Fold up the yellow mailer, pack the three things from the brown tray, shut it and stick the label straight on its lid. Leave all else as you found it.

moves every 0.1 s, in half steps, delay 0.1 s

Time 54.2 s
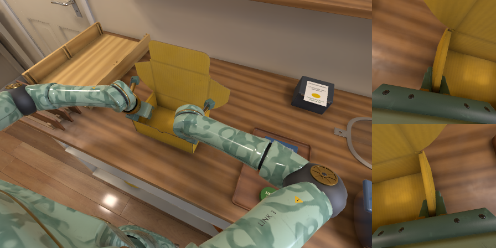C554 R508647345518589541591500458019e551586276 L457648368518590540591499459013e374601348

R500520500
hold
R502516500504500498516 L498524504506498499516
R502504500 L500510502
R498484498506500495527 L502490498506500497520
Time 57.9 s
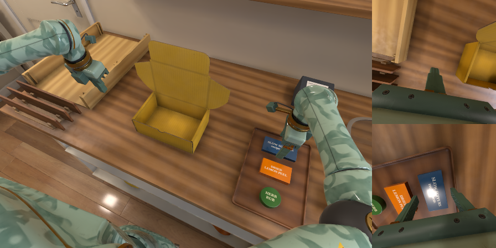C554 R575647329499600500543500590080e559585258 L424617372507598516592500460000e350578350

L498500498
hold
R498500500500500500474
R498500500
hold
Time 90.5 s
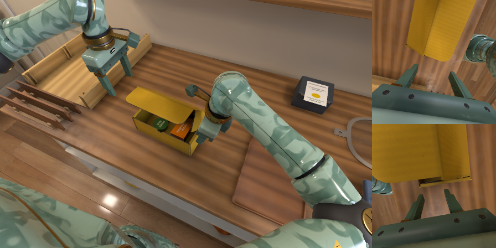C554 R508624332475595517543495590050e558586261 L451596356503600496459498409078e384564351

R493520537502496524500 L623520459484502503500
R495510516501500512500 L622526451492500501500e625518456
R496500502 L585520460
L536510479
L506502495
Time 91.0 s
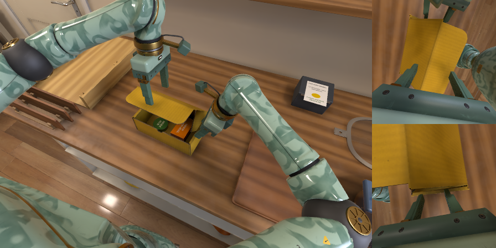C554 R507628337462591517542500591050e557590263 L477600347500599486458487410078e408565343

hold
hold
R497506490500506500500 L500506498500506500500
R490514483500514500500 L498516498500514498500
R488520483500514500500 L498524496500514498500
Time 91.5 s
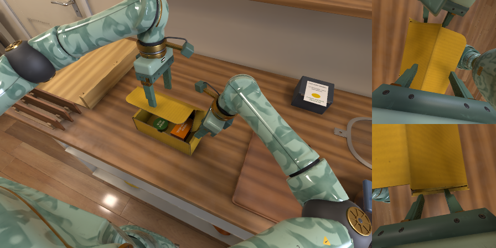C554 R506629336462591519545500589050e558591261 L477601347501599486456488411078e408567343

R495520490 L498526498500508500504
R500514496 L498536496508502495500
L495546492519500490500
L495550494527500486500
L500544502529500485497
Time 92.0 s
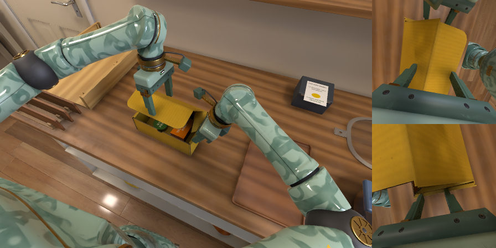C554 R505631335463590521549499587050e558591259 L477611345505600495451498413082e403577346

L505536508527500486500
L505532512525500486493
L507528511525500486500e484546499
L507526511523500488500
L505524508519498490500
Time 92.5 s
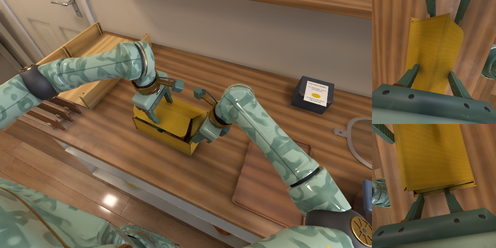C554 R505631335463590521549499587050e558591259 L478619347518597518452525416072e399587347

L500526504515498493500
L498528500513500493500
L498530496510500495497
L497524494498500502500
L497516494483500510497
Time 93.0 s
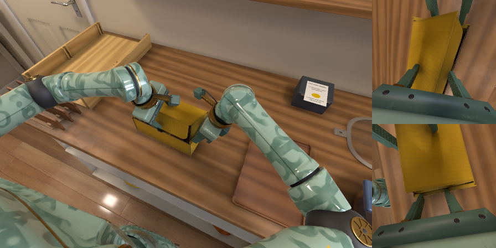C554 R505631335463590521549499587050e558591259 L478626347524592530455538419071e396593346

L498510496473502514500
L497510494469500515506
L497510492471500515500
L495510490475500514512
L495508490479500512500
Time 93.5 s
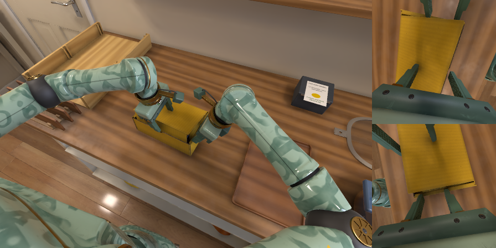C554 R505631335463590521549499587050e558591259 L477628345513599509452514414080e399590346

L495508488479500512506
L493512487479500510500
L491516485483500510500
L493516487487500507500
L497514492492500505500
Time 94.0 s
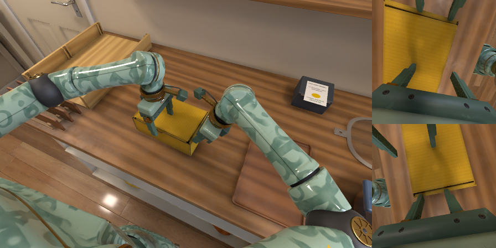C554 R505631335463590521549500587050e558591259 L475631343504600493451496413087e401590345

L500510498
hold
hold
hold
Re502486502
Re506470501
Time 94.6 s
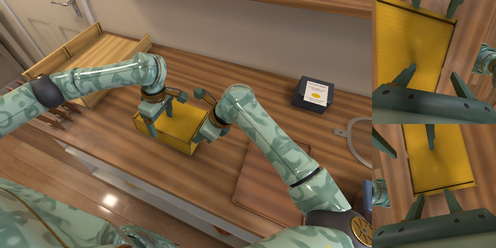C554 R505631335463590521549499587050e558590259 L475631342504600492451495413086e402590345

Re506462503
Re506462501
Re504462504
Re502470504
hold
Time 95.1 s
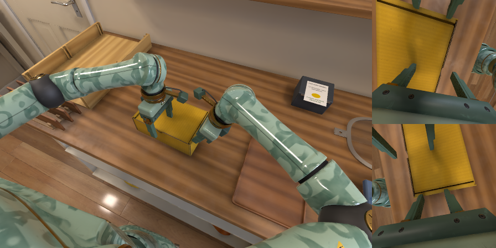C554 R505631335463590521549499587050e560581259 L475631342504600492451495413086e402590345

hold
R502504500 L500502498496500500496
R514482499500500498500 L498476502494500501500
R532458499501500494500 L497448514492502497473e497476506
R565456510507502487500 L494440547490502483500
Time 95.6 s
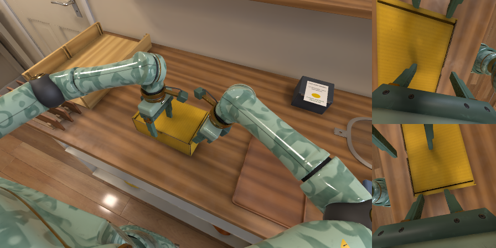C554 R507629335464591522549499587050e560578258 L475629343504599490451493413067e401587346

R596476521512504479500 L493452577489500469471
R622490533518506474500 L491462603488498459500
R634494536519506470500 L492464615488498455470
R640494535521506470500 L491462617490498453500
R638492536521506468503 L492464611492498455500
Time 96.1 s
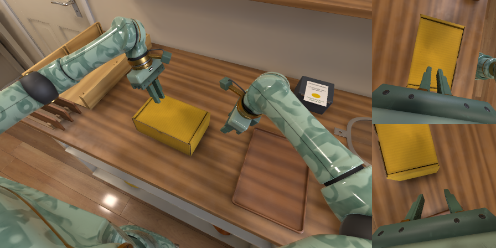C554 R535624342484592534550478584050e562577252 L473617366534592480450499413000e392591348

R640494537523506468500e503498486 L492478571495498470500
R640494537523506468500 L498492526499500488500
R640494535523506468500
R638494536521506468500
R638494538523508468500 L498500500
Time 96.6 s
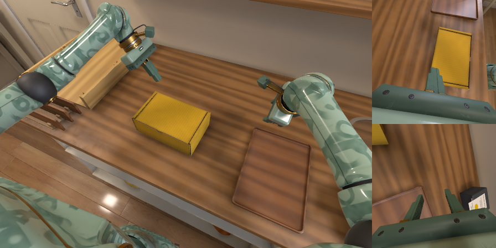C554 R571622351510585552544450574053e562578251 L472613378549584477451505413000e392591348

R638492538523508468500
R640492535523506468500
R629492532521506470500
R582496521514504479500
R531498509
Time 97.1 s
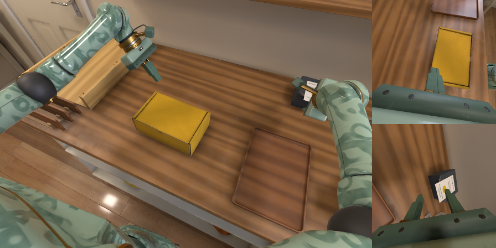C554 R605621360532569565532428561053e560582258 L472613378549584477451505413000e392591348

R504496502
L500498498
R502504502504502500500
R515526515514500495500
R531546529521498490500
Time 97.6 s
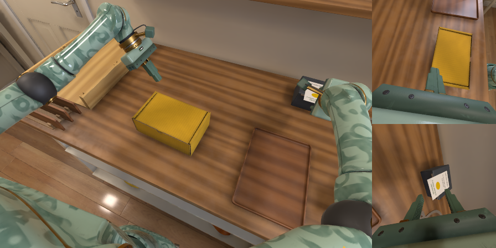C554 R608621361535566567531425559053e559584259 L472613378549584477451505413000e392591348

R536540539517498490500
R530522541510500495500
R517506529
hold
hold
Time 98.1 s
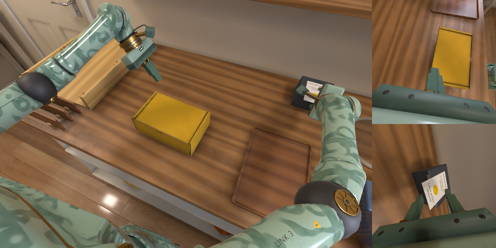C554 R614629370537558573526418551053e554589269 L472613378549584477451505413000e392591348

R500498498502500500460
R500498500502500500460
R500498500500500500460
R500498500500500500486
hold
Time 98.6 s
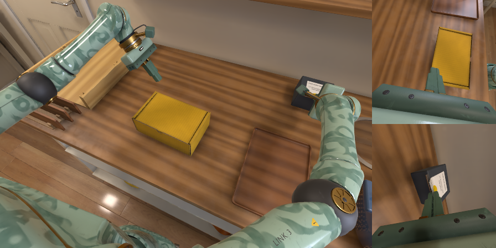C554 R614629370537557573526418551000e554589269 L472613378549584477451505413000e392591348

hold
R498484496
R495462490e514476479
R488424477
R477394466
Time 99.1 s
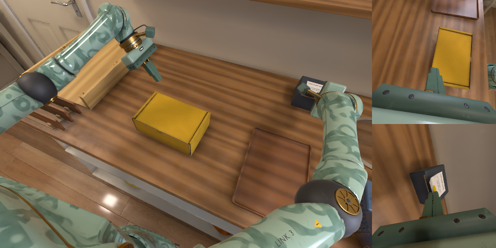C554 R614624369537557573526418550000e557585265 L472613378549584477451505413000e392591348

R461398463
R443418469498500500500
R413450476
R388476480
R374492481498502502500
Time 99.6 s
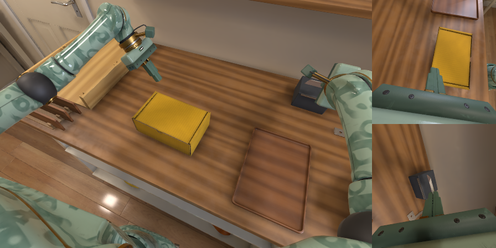C554 R599603361538557573526418551000e562578249 L472613378549584477451505413000e392591348

R368496482
R366498484
R366500484e500494502
R366500484498500502500
R364498484
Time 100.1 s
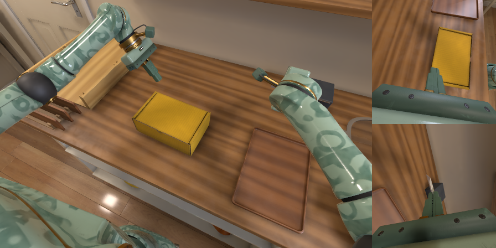C554 R565602356538557572527418551000e563577247 L472613378549584477451505413000e392591348

R364500484498502500500
R366500484
R366498484
R366498484498500502500e473492583
R364500484
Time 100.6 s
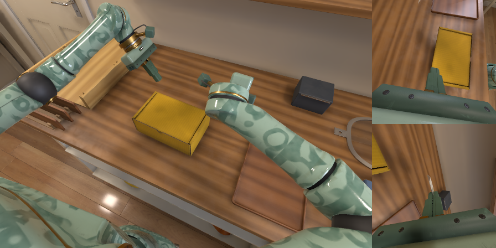C554 R531602352539558572528419551000e559577263 L472613378549584477451505413000e392591348

R366498486498502500500
R364498484
R364498484498502500500
R366498484
R376498485
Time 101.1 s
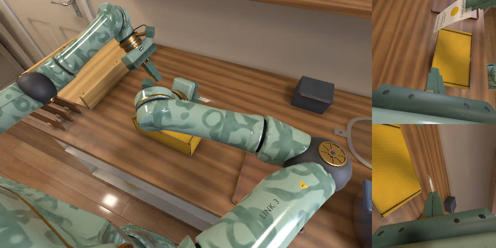C554 R497602348539559571530419551000e541570290 L472613378549584477451505413000e392591348

R421500489
R469500493498500500500
hold
hold
R500528502498500500500
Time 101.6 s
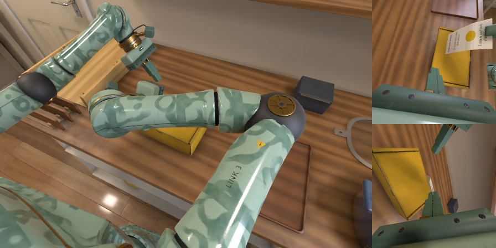C554 R483602346540559570529420552000e533564297 L472613378549584477451505413000e392591348

R500558504498498500500 L500500496
R500572500 L516510480507498509500
R499568494 L533520465512498519500
R495562486 L542522452516498523500
R490556483 L542524452516498525500
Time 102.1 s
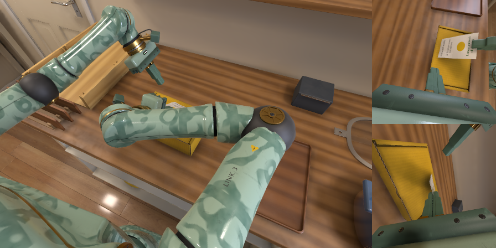C554 R483617346539560570529420553000e532576298 L477616374542589482451506413000e396591347

R491544485 L544530452514498525500
R495534490 L546536454514496523500
R499522494498500502500 L550544457512498519500
R500512496 L549548463509498513500
L532546477505500508500
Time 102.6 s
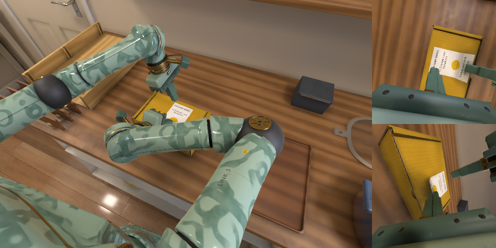C554 R482627344538561570530421553000e531582298 L489625362524597494452507413000e411590340

L511538491
L500522498
hold
hold
L493492489488500505500
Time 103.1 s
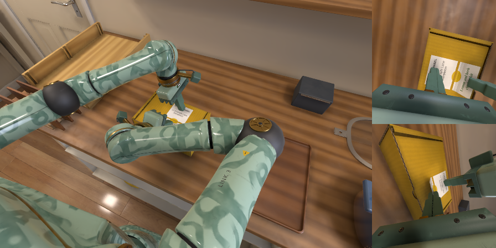C554 R482627343538561569530421553000e532582298 L492631360522597496451507413000e412591339

L486480479479500512500
L486478475477500512500
L488490477479500512500
R500500500500500498500 L490500479481500512500
L490502481483500510500
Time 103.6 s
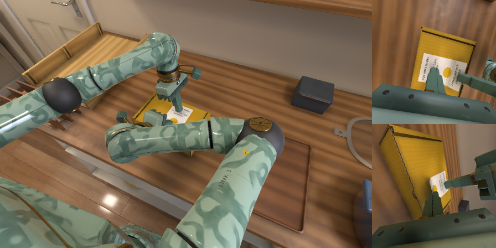C554 R482627344538561569530421553000e531582298 L489629355513597480452488413000e417587337

L493510485487500507500
R498498500500500500514 L493520491492500505500
R500494502 L497518494496500502500
R502492502500500500506
R500488498
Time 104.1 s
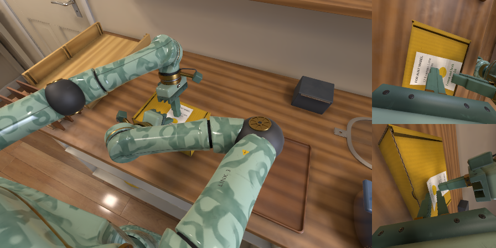C554 R482626344539561569529420553019e532581298 L487631353509595472453479415000e419587335

R493486487e496494502 L498502498
R486486477e489486509 L495488494498500502500
R483486469 L491472487496500504500
R486486475 L481474468496500502500
R493488487e489468509 L474492452
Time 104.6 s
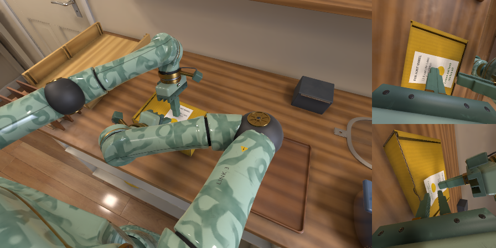C554 R479623339538560570529420553020e529576301 L486628351507595470453477415000e416587337

R498494496 L476520460
L488534479
L497526492
R500498498
hold
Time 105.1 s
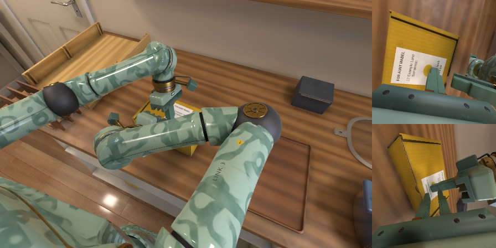C554 R479622338539561570529420553020e528574301 L483631344507595470453476415000e411593339

hold
R500500500 L498472504500500500510
L491440513502500500518
L468436527508500495500
R502496498496500502507 L443454539511500493522e439492534
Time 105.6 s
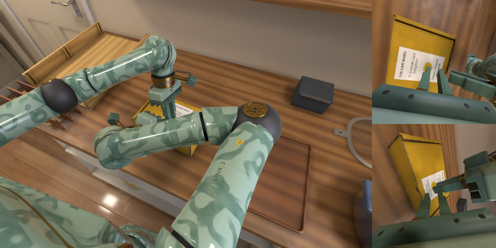C554 R479622338539561570529420553020e528574301 L482624346508595471453478415018e408588342

R516486499482496518500 L419468554515500491500e415508538
R536472499467492533522 L407474559519500490523
R566466492461488540500 L401476561521500490500
R583466484463488537520 L399474561521500488522
R596472477473490531500 L397474562519500488500e399512511
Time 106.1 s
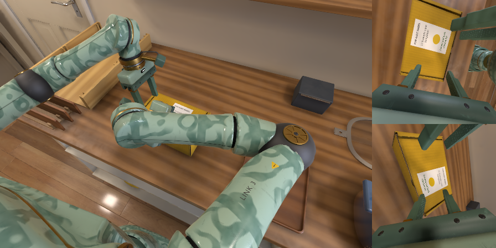C554 R489617337519582555541443571058e549578281 L460616361517598487452496412078e382590351

R604478472480494524521 L403476559519502490500e410512504
R610482470482496518500 L437486538e444508501
R602484471483496516500 L477494514504500500500
R567490482489496511500
L500500500
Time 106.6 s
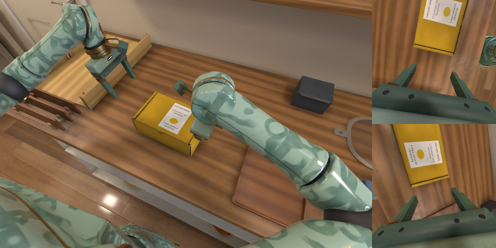C554 R515612331500592539546465582084e561578255 L444612370523597497452509413085e370591351

R500498500
hold
hold
hold
R500500498 L500498498
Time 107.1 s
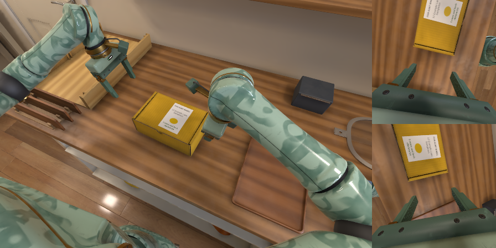C554 R516611330499592538546467582084e561578255 L444612370522597497452508413085e370591351

R500500498 L500498498
hold
hold
hold
hold
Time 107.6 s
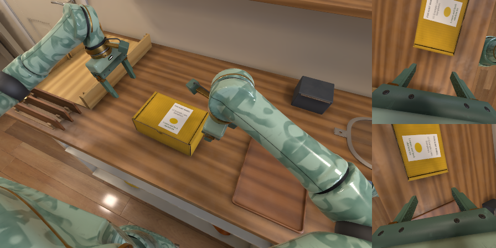C554 R516611330499592538546466582084e561578255 L444612370522597497452508413085e370591351

hold
hold
hold
hold
hold
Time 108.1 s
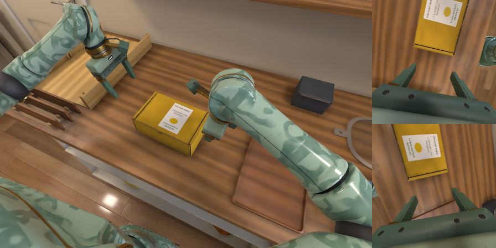C554 R516611330499592538546466582084e561578255 L444612370522597497452508413085e370591351

hold
